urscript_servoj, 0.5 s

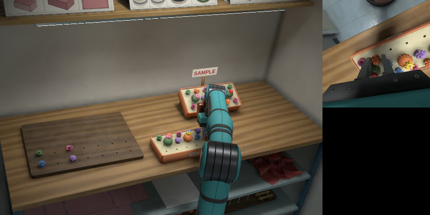R joints 19 3 100 0 77 -20, 648 -206 84, 0 0 -100, -1 100 0, 31. Base. Camera -756 440 1190, 81 -24 -54, -22 -97 10
servoj([0.3364, 0.0518, 1.7494, -0.0030, 1.3390, -0.3424])
rq_move(184)
set_base([0.000, 0.000, 0.0000])

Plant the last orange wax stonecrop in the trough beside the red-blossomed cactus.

servoj([0.3368, 0.0563, 1.7710, -0.0029, 1.3127, -0.3427])
rq_move(190)
